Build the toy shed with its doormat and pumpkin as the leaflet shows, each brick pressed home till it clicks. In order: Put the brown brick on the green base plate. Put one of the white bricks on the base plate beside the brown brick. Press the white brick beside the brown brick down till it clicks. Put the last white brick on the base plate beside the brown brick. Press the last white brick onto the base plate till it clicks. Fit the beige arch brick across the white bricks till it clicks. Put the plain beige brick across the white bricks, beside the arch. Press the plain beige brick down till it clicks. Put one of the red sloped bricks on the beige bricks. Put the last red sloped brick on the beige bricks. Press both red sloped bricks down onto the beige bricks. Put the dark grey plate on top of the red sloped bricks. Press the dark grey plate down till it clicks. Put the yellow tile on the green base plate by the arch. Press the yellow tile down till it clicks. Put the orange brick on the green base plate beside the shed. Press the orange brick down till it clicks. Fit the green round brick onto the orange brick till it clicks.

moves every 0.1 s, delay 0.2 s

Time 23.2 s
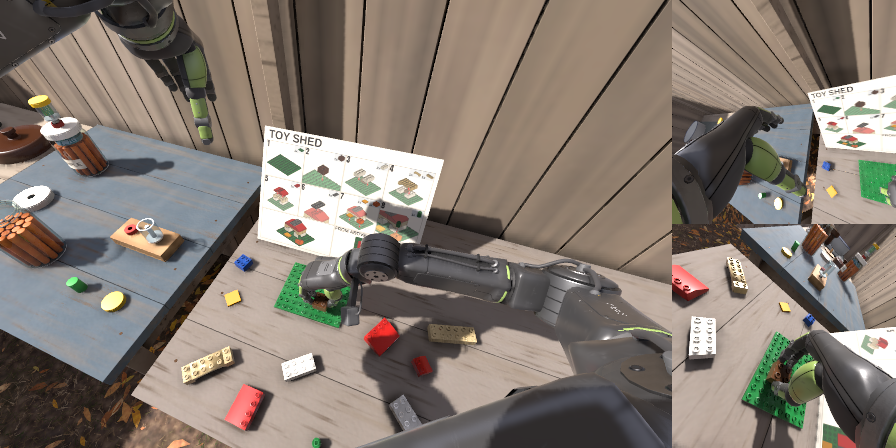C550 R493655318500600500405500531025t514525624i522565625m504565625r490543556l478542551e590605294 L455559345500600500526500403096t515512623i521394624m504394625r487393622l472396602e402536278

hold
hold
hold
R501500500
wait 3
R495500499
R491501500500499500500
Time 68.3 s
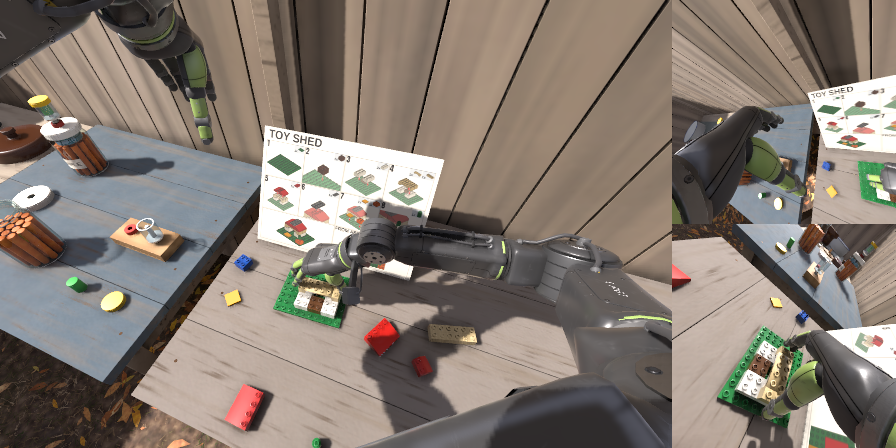C550 R493654326500600500404500529096t514488623i524607624m506606625r490542558l478540552e590598301 L455559345500600500526500403096t515512623i521394624m504394625r487393622l472396602e402536278

R523489491500498500500r500500502l500501503
R535495487500496500500
R543499484500496500500r500500502
R546502484500496500500r500500502l501500501
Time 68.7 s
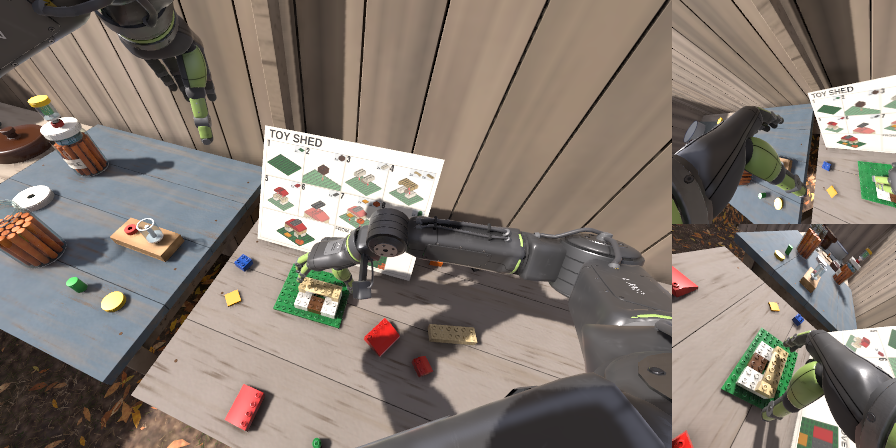C550 R499647324500600500404500528096t515488623i524606624m506606625r490541562l478539556e596594300 L455559345500600500526500403096t515512623i521394624m504394625r487393622l472396602e402536278

R546503484500496500500r500500502
R546503484499496499500r500500502
R545503484499496499500l500499501
R544504484500496500500
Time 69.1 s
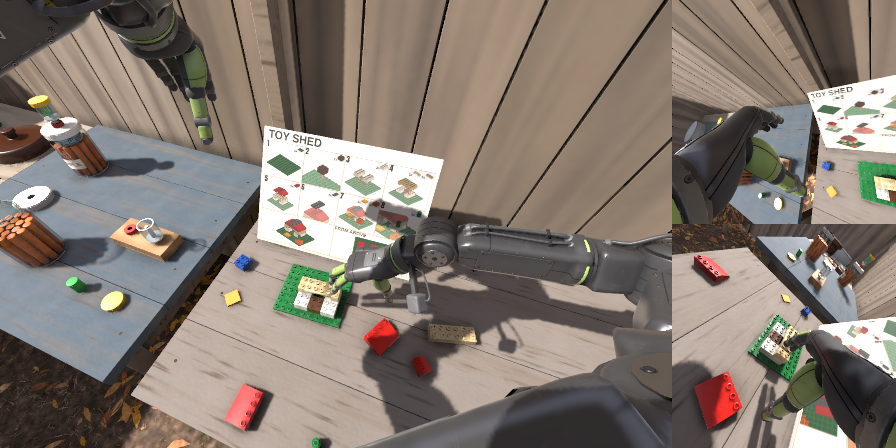C550 R518648318499600501402499521096t515488623i524606624m506606625r490541564l479540559e612584290 L455559345500600500526500403096t515512623i521394624m504394625r487393622l472396602e402536278

R545504483500496500500
R545503483500496500500
R545503484500496500500
R545503484500496499500
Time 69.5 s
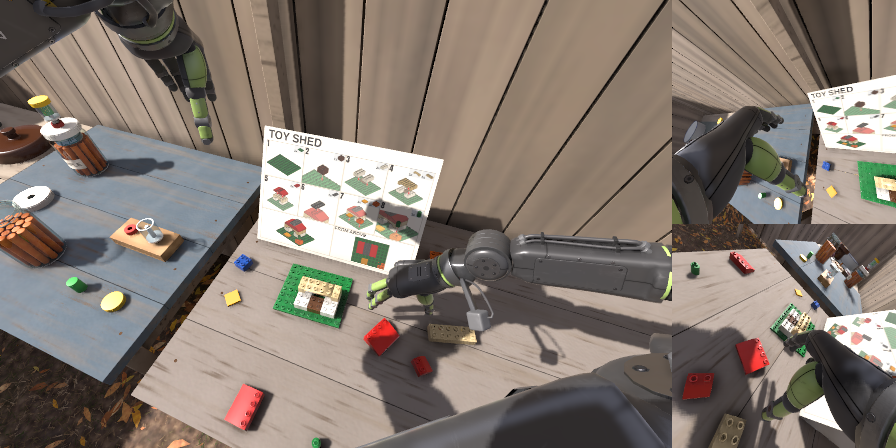C550 R538650311500600500401500516096t515488623i524606624m506606625r490541566l478539559e623571278 L455559345500600500526500403096t515512623i521394624m504394625r487393622l472396602e402536279

R544503485500496499500
R534502488500497500500
R523501491500497500500
R511500495
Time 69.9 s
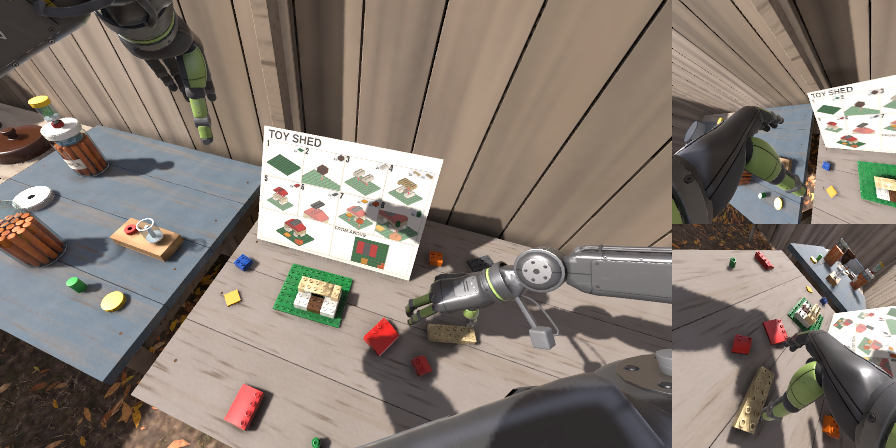C550 R560652304500600500400500510096t515488623i524606624m506606625r490541566l478539560e629555267 L455559345500600500526500403096t515512623i521394624m504394625r487393622l472396602e401536279

R503500498
hold
R499499499
hold
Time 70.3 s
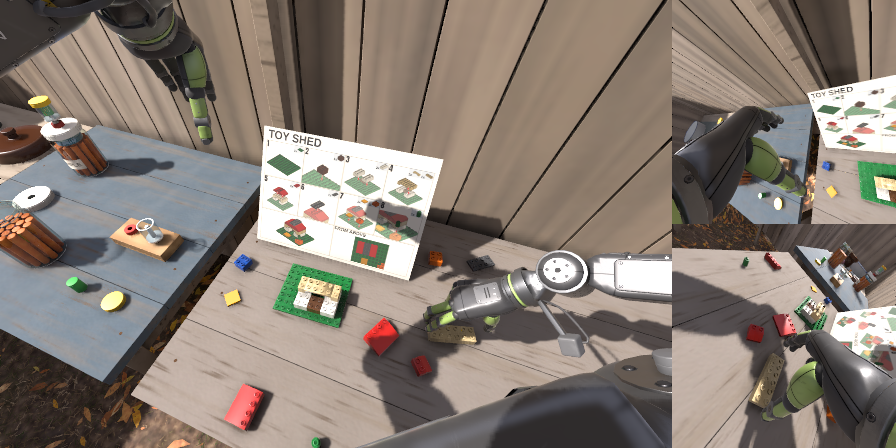C550 R565652302500600500400500508096t515488623i524606624m506606625r490541566l478539560e629553266 L455559345500600500526500403096t515512623i521394624m504394625r487393622l472396602e401536279

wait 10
R499502499
R500506499
R500507499
R499507500
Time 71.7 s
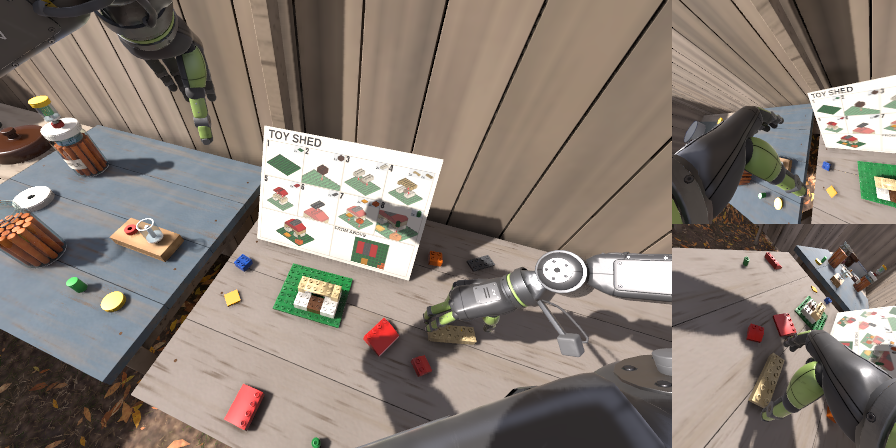C550 R565653302500600500400500508096t515488623i524606624m506606625r490541566l478539560e629553266 L455559345500600500526500403096t515512623i521394624m504394625r487393622l472396602e401536279

R499507500
R500508499
R500511499
R499514499
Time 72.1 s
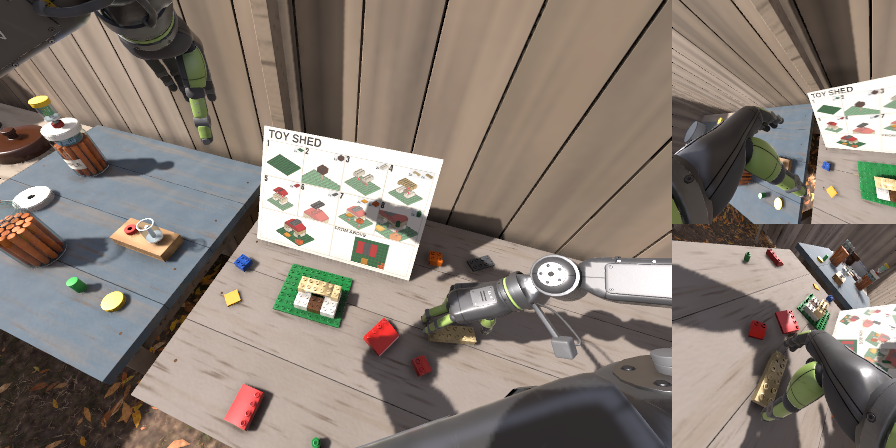C550 R565656303500600500400500508096t515488623i524606624m506606625r490541566l478539560e629556268 L455559345500600500526500403096t515512623i521394624m504394625r487393622l472396602e401536279

R499511499
R500506499
hold
hold
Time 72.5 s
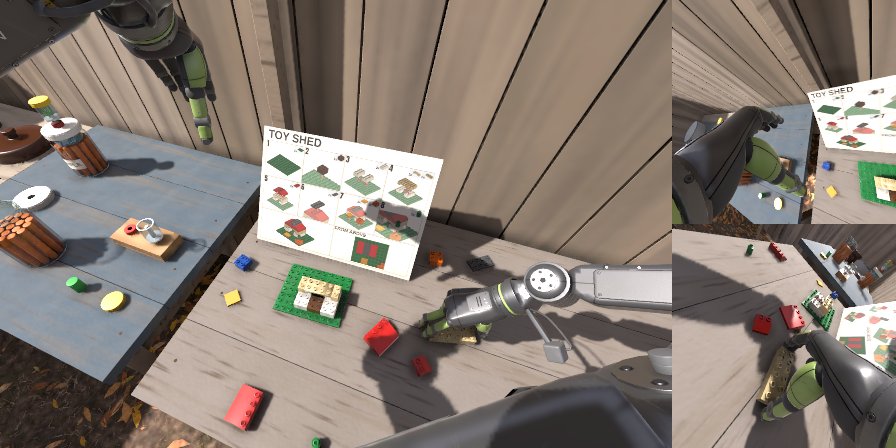C550 R565662303500600500400500507096t515488623i524606624m506606625r490541566l478539560e628560269 L455559345500600500526500403096t515512623i521394624m504394625r487393622l472396602e401536279

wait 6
R499499499
hold
hold
hold
Rt500511502i500490502m500495500
hold
Ri500492501m500495500
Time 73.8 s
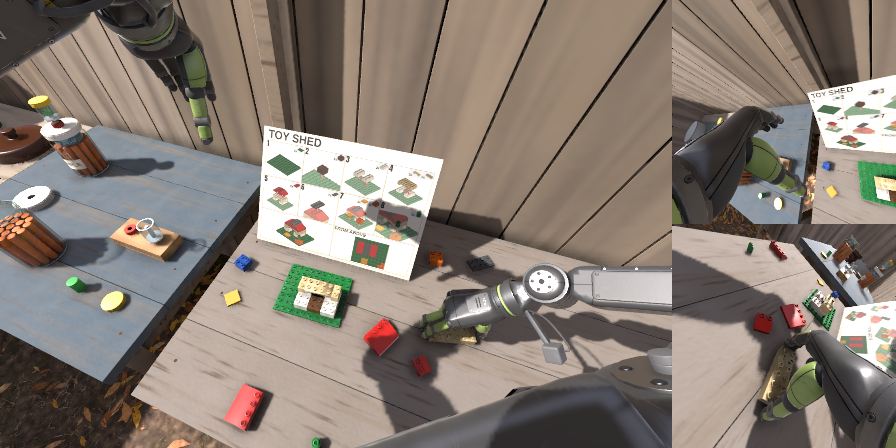C550 R565662302500600500400500508096t515488623i524606624m506606625r490541566l478539560e628560269 L455559345500600500526500403096t515512623i521394624m504394625r487393622l472396602e401536279

Rt500502500i500499500m500495500
Rm500499500
Rt501516503i499491502m500494501l500500499
Rt501534501i499481502m500485500r500500497l501501498
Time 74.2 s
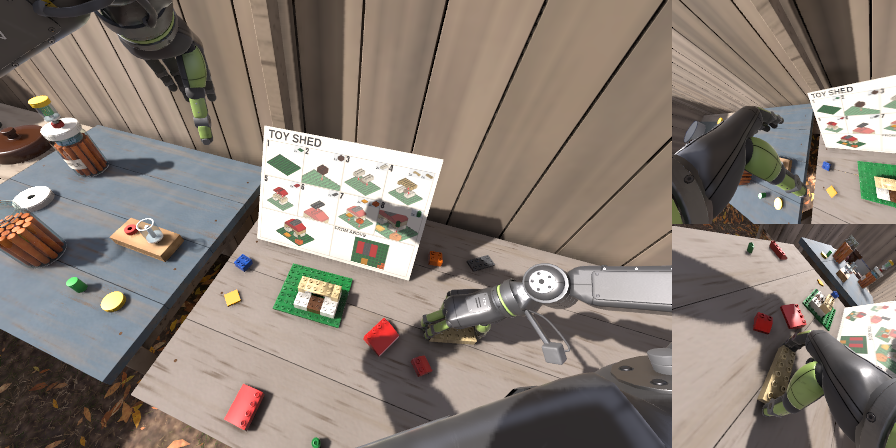C550 R565663302500600500400500508093t515493624i524601625m506601625r490541566l478539560e628560269 L455559345500600500526500403096t515512623i521394624m504394625r487393622l472396602e401536279

Rt502551496i498473502m499476499l501500497
R499497499t502552495i498472502m499475499l501501497
R499493499r500500497
R500487499m500475498l500500498
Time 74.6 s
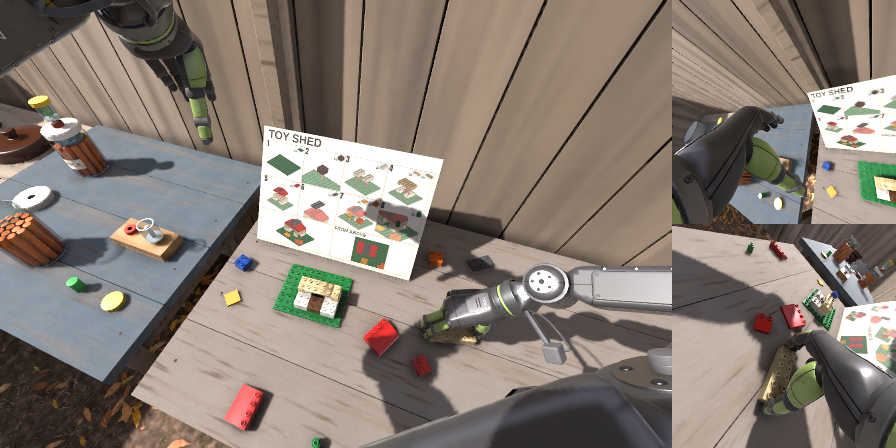C550 R565662302500600500400500508090t515495624i524600625m506600625r490541564l479539558e628560269 L455559345500600500526500403096t515512623i521394624m504394625r487393622l472396602e401536279

R500480499i499471501r500500497l500500498
R495477500r500500497l500500498
R484480502500501500500
R472484504500502500500r500501497l500501498
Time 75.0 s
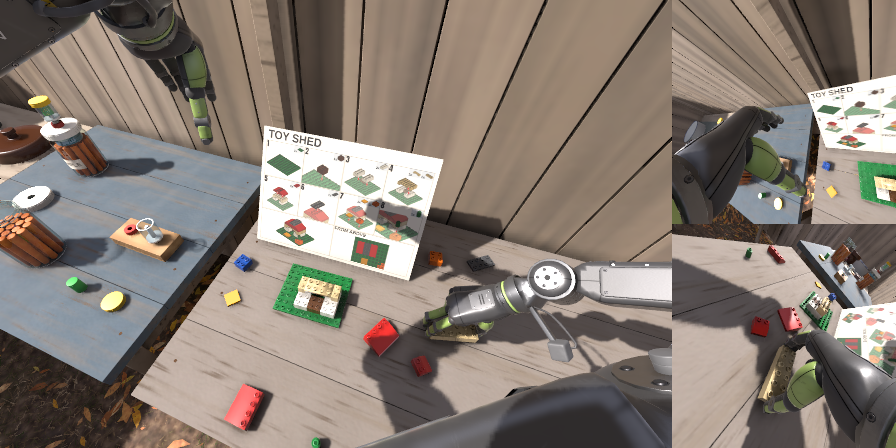C550 R565657302500600500400500508089t514496624i524601625m506601625r491540561l479540555e629557268 L455559345500600500526500403096t515512623i521394624m504394625r487393622l472396602e401536279

R461488506500503500500
R454491508500504500500
R450493509500504500500i498471502r499501499l500501499
R450494508500504500500
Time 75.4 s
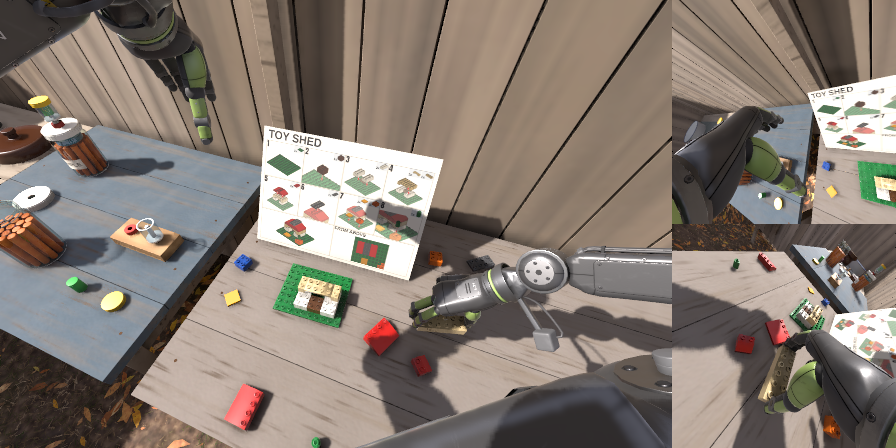C550 R551650305500600500401500511089t514496624i524600625m507601625r491541557l479541552e627562272 L455559345500600500526500403096t515512623i521394624m504394625r487393622l472396602e401536279

R451494508500505500500e480533527
R451494508500505500500
R451494508500504500500
R451494508500504501500
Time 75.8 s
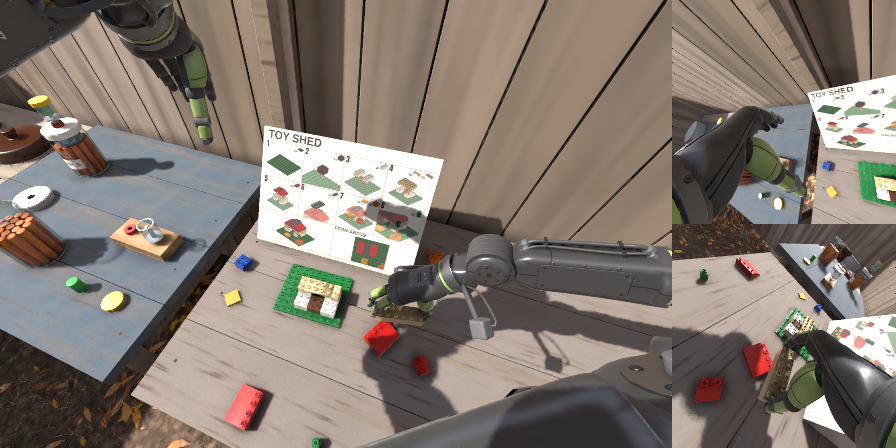C550 R532648309500600500401500516089t514496624i524600625m507601625r490542557l478542551e622574280 L455559345500600500526500403096t515512623i521394624m504394625r487393622l472396602e402536279

R453495508500504501500
R456496507501504500500
R461497506501503500500
R467498505500502500500
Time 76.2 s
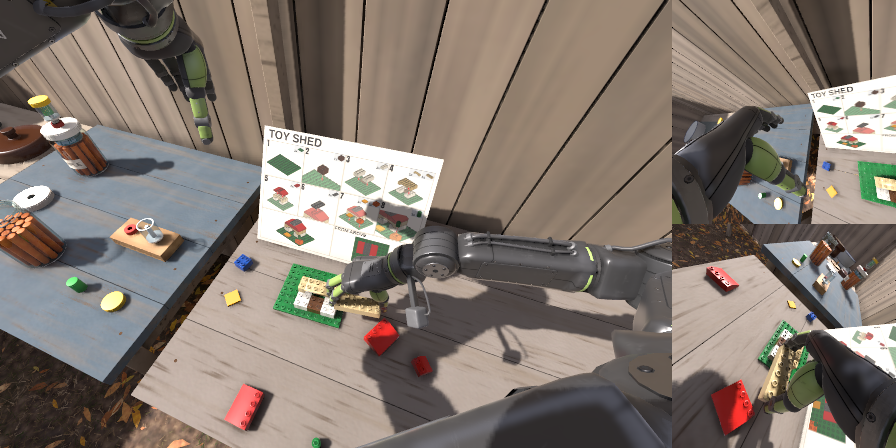C550 R511646313500600499402500522089t514496624i524600625m507601625r490542556l478542551e608588291 L455559345500600500526500403096t515512623i521394624m504394625r487393622l472396602e402536278

R473500504500502500500t504550495r500501499l500500499
R478503503501502500500
R485505501
R491506501500501500500
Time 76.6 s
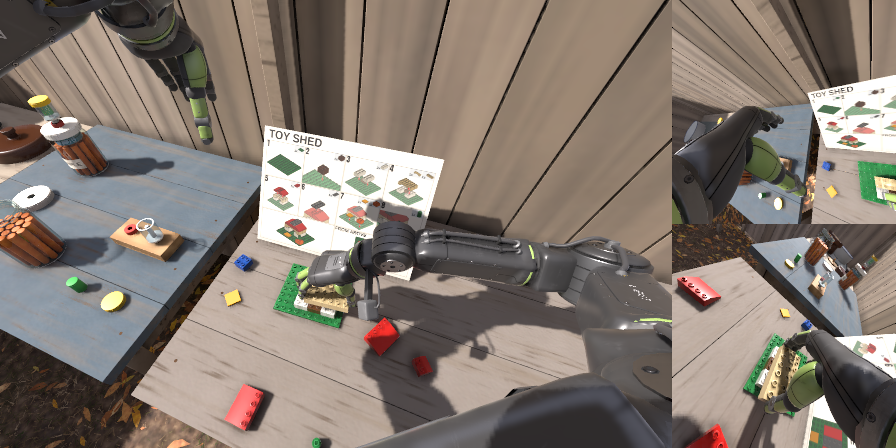C550 R495646316500600500403500526089t514496624i524600625m507601625r490542556l478542551e593598299 L455559345500600500526500403096t515512623i521394624m504394625r487393622l472396602e402536278

R494505500
R496503500500501501500
hold
hold
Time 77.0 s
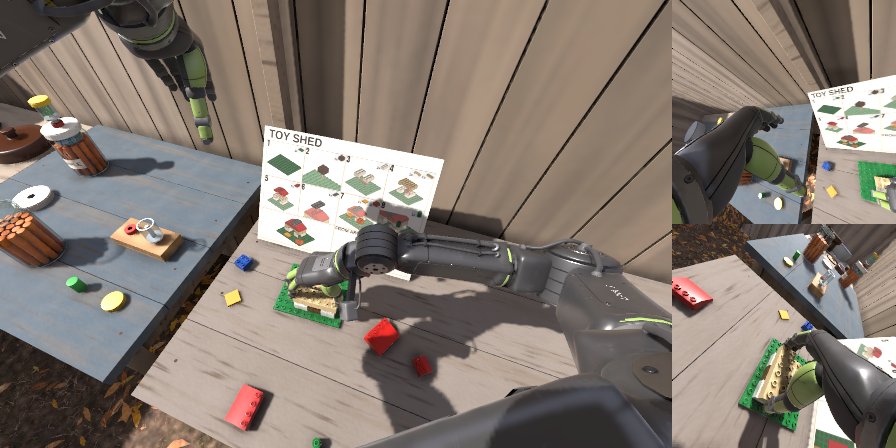C550 R492649317500600500404501527089t515496624i524600625m507601625r490543556l478542551e590600299 L455559345500600500526500403096t515512623i521394624m504394625r487393622l472396602e402536278

hold
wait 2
R501507502
R502514505
R501513504
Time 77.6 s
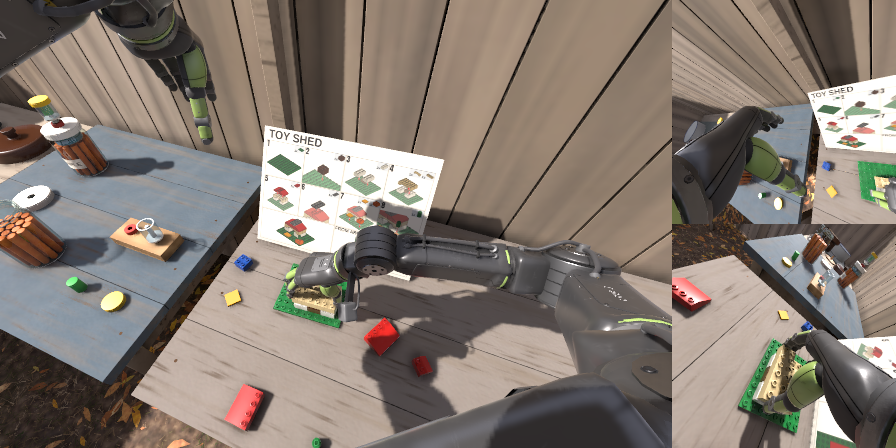C550 R491650317499600500404500528089t515496624i524600625m507601625r490543556l478542551e590600299 L455559345500600500526500403096t515512623i521394624m504394625r487393622l472396602e402536278

R499507502
R498503500
R498501500
R498501500
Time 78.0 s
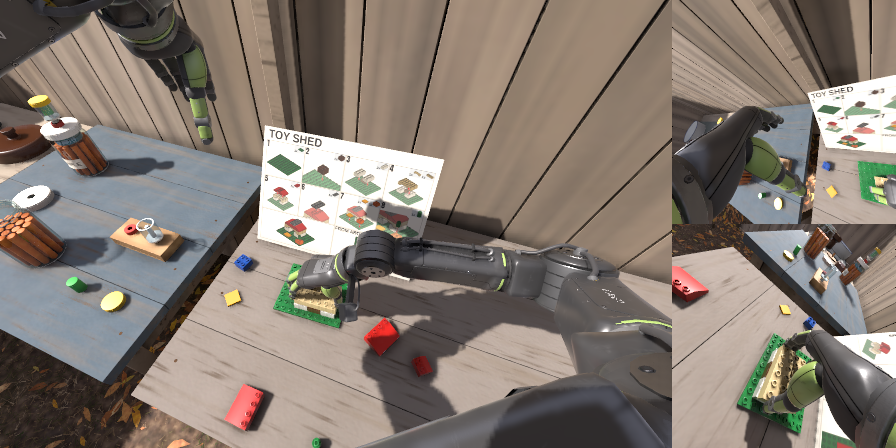C550 R491655319500600500404500528089t515496624i524600625m507601625r490543556l478542551e589601298 L455559345500600500526500403096t515512623i521394624m504394625r487393622l472396602e402536278

R499501500
R499501499
R500502499
hold
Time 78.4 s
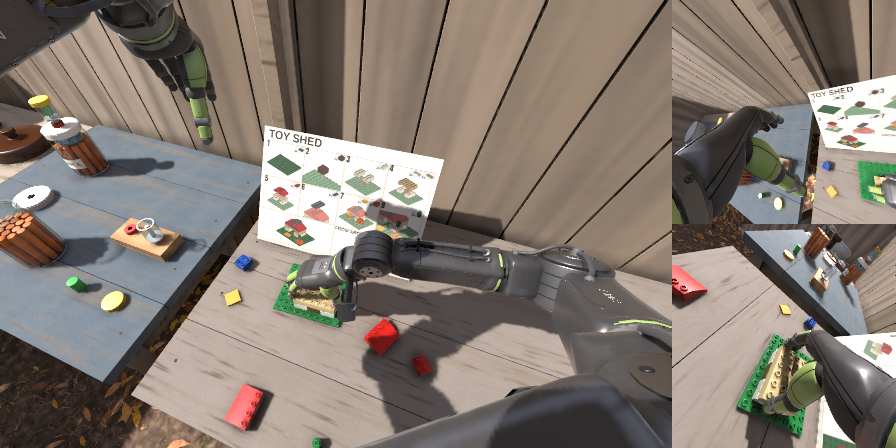C550 R491655319500600500404500528089t515496624i524600625m507600625r490543556l478542551e589602298 L455559345500600500526500403096t515512623i521394624m504394625r487393622l472396602e402536279

hold
R500501499t501526501i499485502m500487500
R500500499t500499500i500499500m500499500
Rt500498500i500502500m500502500
R501499498t500497500m500504500
R501497498t500496499i500506499m500506500r500499502l500499501
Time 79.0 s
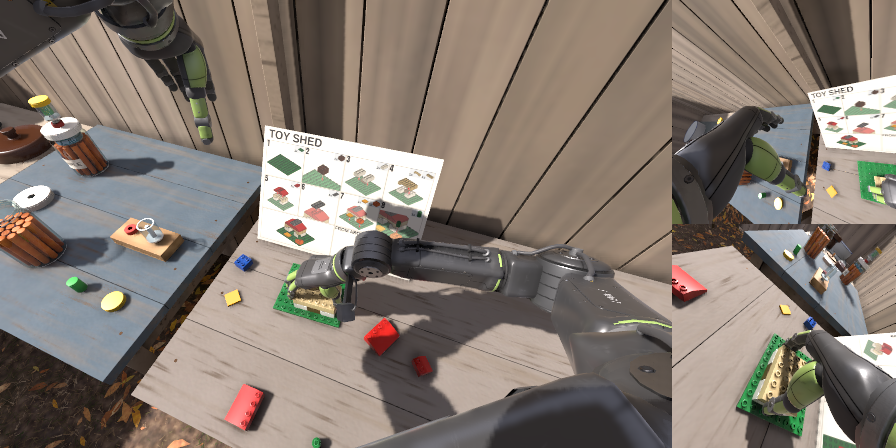C550 R491655319500600500404500528094t515492624i524601625m507601625r490543556l478542551e589602298 L455559345500600500526500403096t515512623i521394624m504394625r487393622l472396602e402536279

R500494499t500496499r500497503l501498505
R500482500499500499500m500502500r500498506l501499504e500490508
R503473499497500498500i500499500r500499504l501498504
R512480496495500498500l500499504
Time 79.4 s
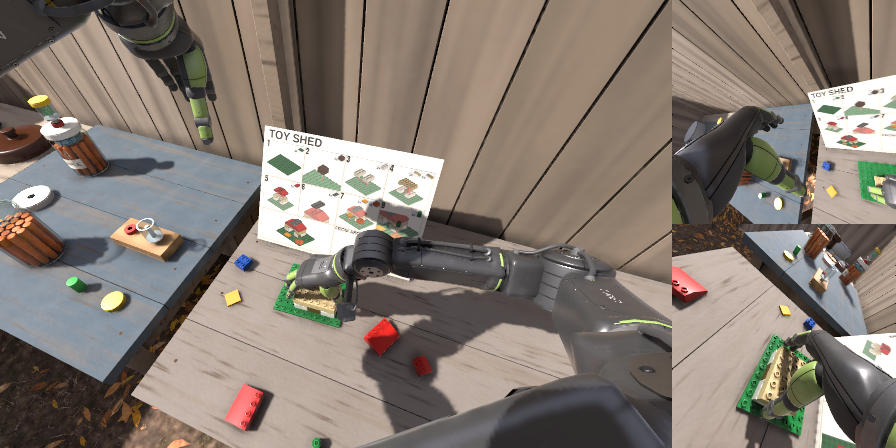C550 R491654319500600499404500528096t515489623i524607624m507607625r490541558l478540553e589602298 L455559345500600500526500403096t515512623i521394624m504394625r487393622l472396602e402536278

R522492493494500498500r500500502l500499504
R528498492494500498500r500500502l500501503
R527500492495500498500r500500502l501500502
R517502494496500499500r500500502
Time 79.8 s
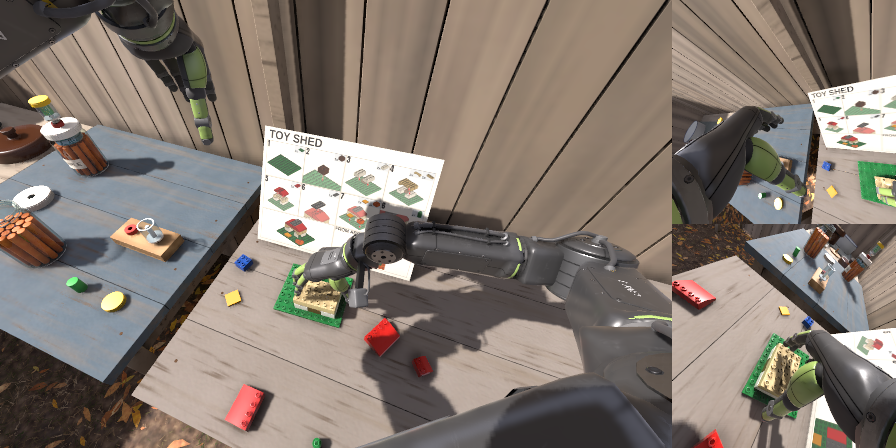C550 R498647317503600492404505528096t515488623i524606624m507607625r490540562l478539558e593596300 L455559345500600500526500403096t515512623i521394624m504394625r487393622l472396602e402536278

R507504497498500499500r500500502
R502507499r500500502
R501509499
R502511498r500500501
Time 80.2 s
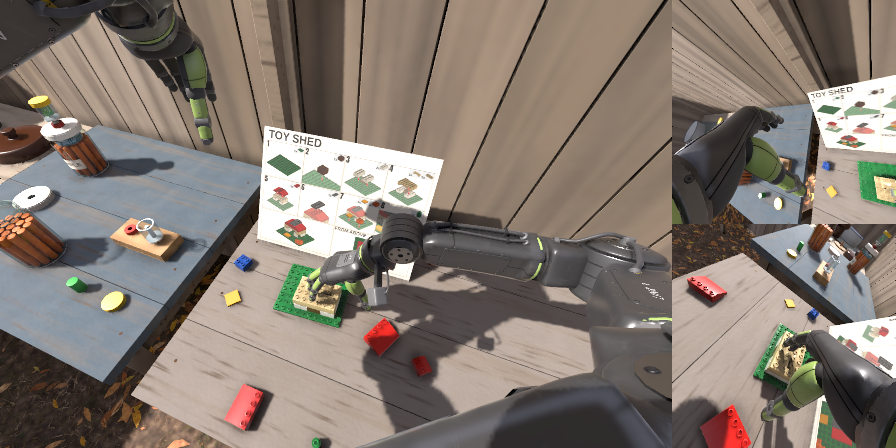C550 R504648315504599487404508528096t515488623i524606624m507607625r490540565l479539560e599593297 L455559345500600500526500403096t515512623i521394624m504394625r487393622l472396602e402536279

R504512496
R504512496
R503511496m499501501
Rm499501502
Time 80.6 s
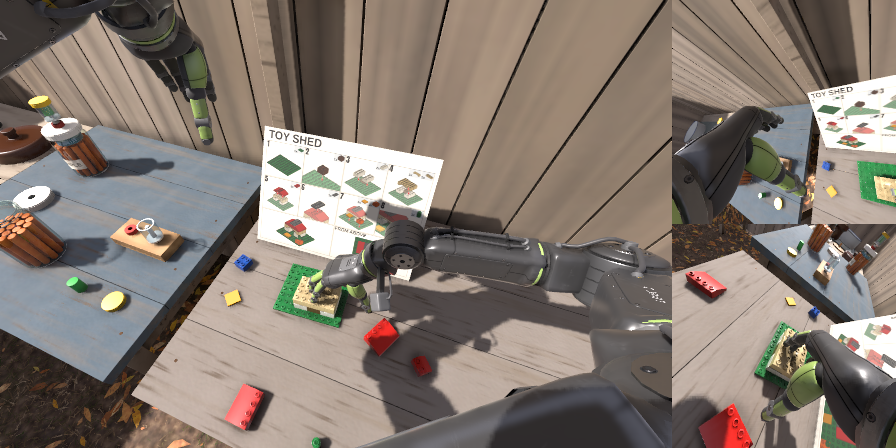C550 R505651315502599489404505528096t515488623i524606624m507606624r490540566l479539560e599594296 L455559345500600501526501403096t515512623i521394624m504394625r487393622l472396602e402536279

hold
hold
hold
Ri499499500m499501502
Rm499501503
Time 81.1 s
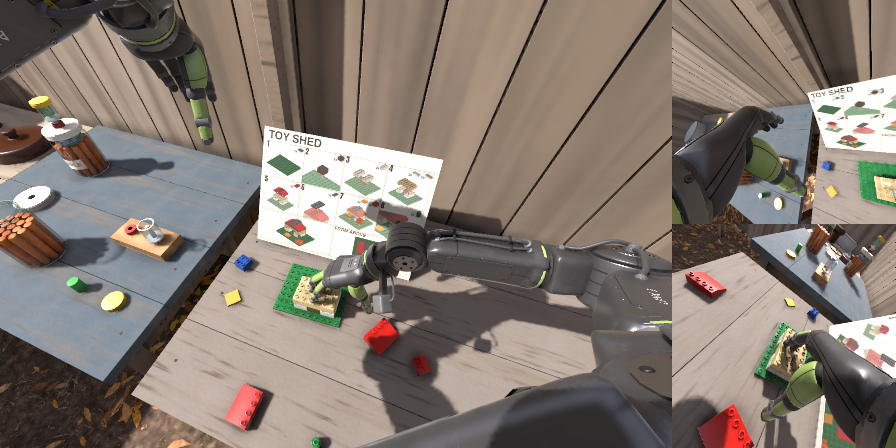C550 R505652315500599490404503528096t515488623i524606624m507606624r490540566l479539560e600594296 L455559345500600500526500403096t515512623i521394624m504394625r487393622l472396602e402536279

Ri499497501
hold
Ri500500501
hold
Ri501501500
hold
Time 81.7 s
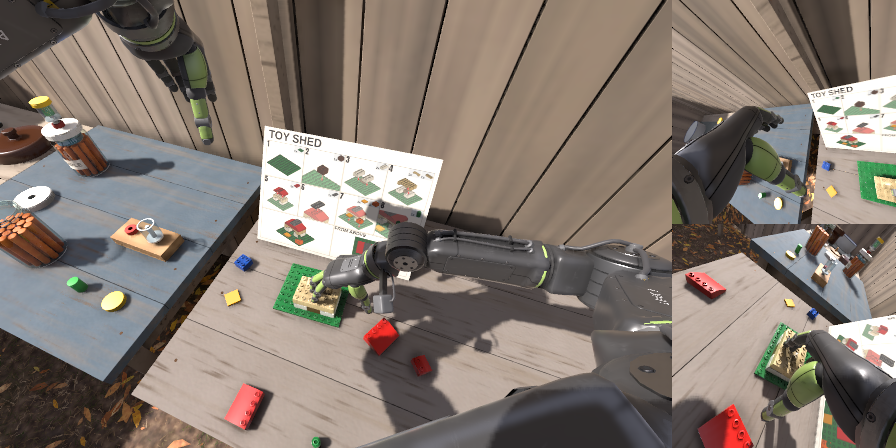C550 R505651315500599490404503528096t515488623i523605624m507606625r490540566l479539560e600594296 L455559345500600500526500403096t515512623i521394624m504394625r487393622l472396602e402536279

hold
Rm498501502
hold
Rm498502501
hold
R503514497
R505520496m499502501
R506522494500500493500
R505519493506500491500
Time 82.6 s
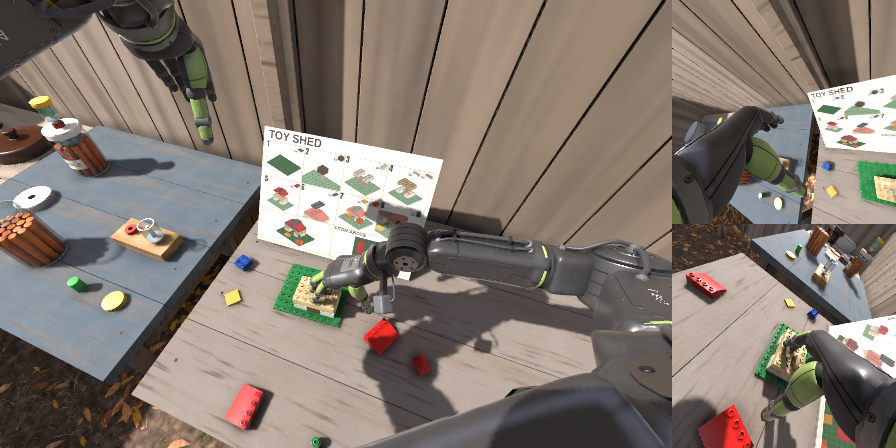C550 R505652315499600490404502528096t515488623i524606624m506606625r490540566l479539560e601594295 L455559345500600500526501403096t515512623i521394624m504394625r487393622l472396602e402536279

R503518493509500489500i499499500
R503517493510500488500i499497501
R503516495506500489500m499499502
R503516497501501490500i500495502m500498503
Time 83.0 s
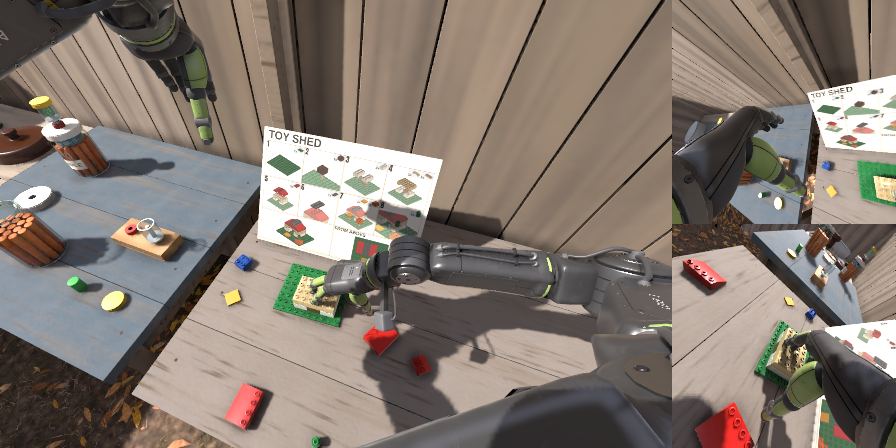C550 R505653315501600502404500528096t515488623i524609623m506608624r490540566l479539560e601596293 L455559345500600501526501403096t515512623i521394624m504394625r487393622l472396602e401536280

Ri501494502
R504516499i501494502m501497502
Ri501493502m502497502
Rm502497502
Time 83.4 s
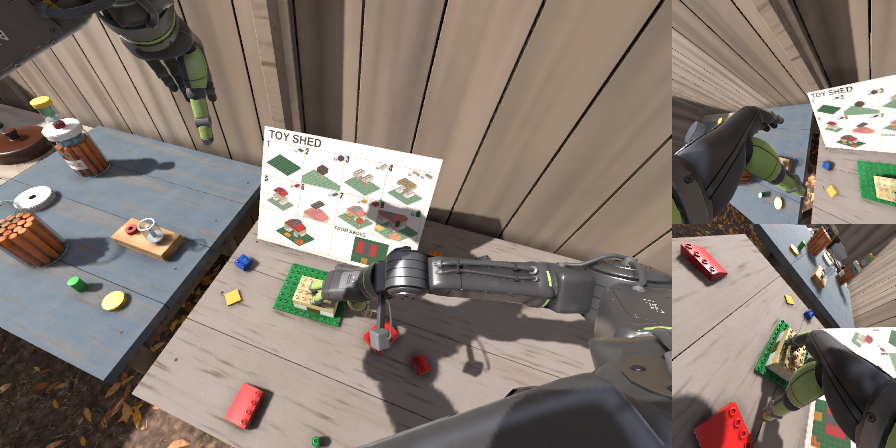C550 R505653314504599511404500529096t515488623i523609623m504609625r490540566l479539560e601598293 L455559345500600501526501403096t515512623i521394624m504394625r487393622l472396602e401536280

Ri502492503
Rm503497502
Ri502491503m503496502
Ri501491503
R505517498i501491503
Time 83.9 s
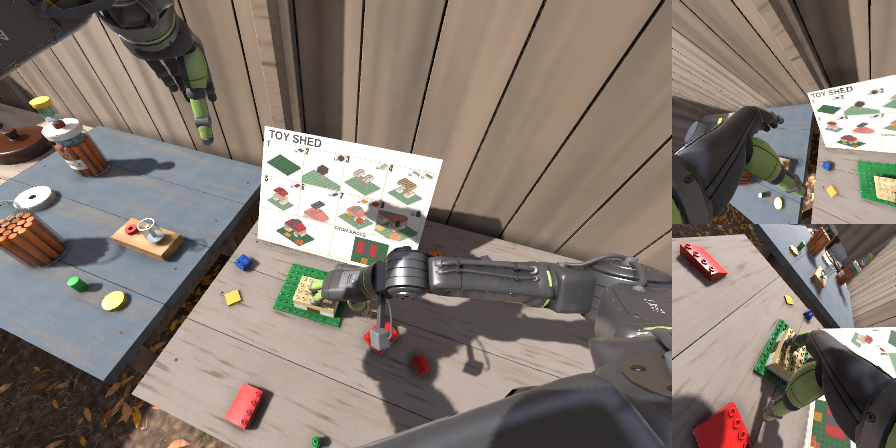C550 R505653314503599511404500529096t515488623i523608623m505608625r490540566l479539560e601598292 L455559345500600501526501403096t515512623i521394624m504394625r487393622l472396602e402536280

R505518498i501490503m502496502
R506518498493500492500
R506518499487500494500
R506518500483500495500i501490503
R507518500482500495500i500490503m502496502
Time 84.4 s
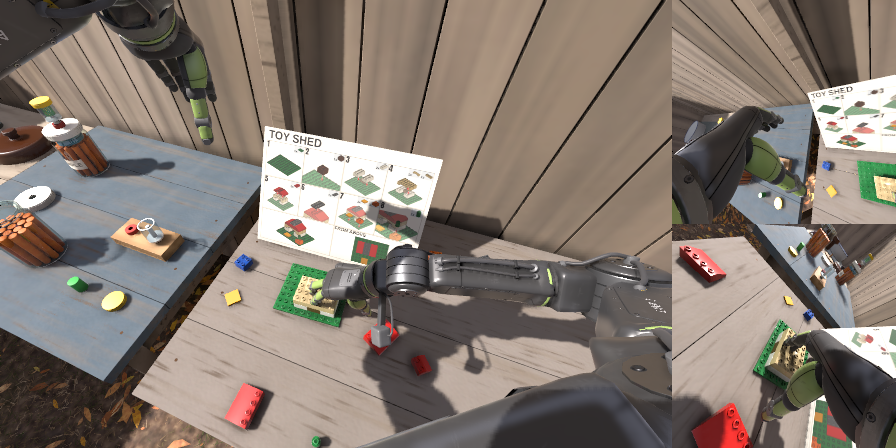C550 R505653315502600508404499528096t515488623i524607624m506607625r490540566l479539560e601597293 L455559345500600501526501403096t515512623i521394624m504394625r487393622l472396602e402536280

R507518499485500494500i499490502
R506518497490500492500i498490502
R503509496i498491502
R499495498i498492502m500497503
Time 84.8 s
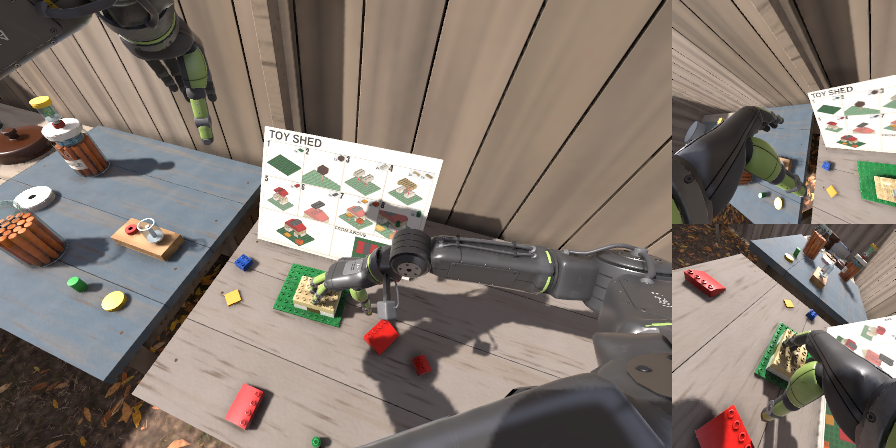C550 R505653316496600492404499528096t515488623i525603625m508606624r490540566l479539560e602595294 L455559345500600501526501403096t515512623i521394624m504394625r487393622l472396602e402536279

R497490499i498491502m500496503
R497491499i499496501
Ri500508498m499498500
Ri501512497m499502498
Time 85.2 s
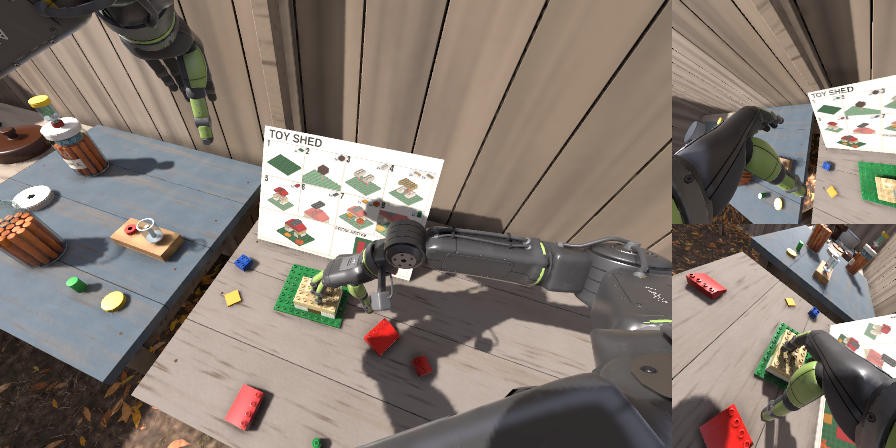C550 R505650315503599487404507528096t515488623i523593627m508604627r490540566l479539560e600594296 L455559345500600500526500403096t515512623i521394624m504394625r487393622l472396602e402536278

Rm499503498
hold
Ri500502500
hold
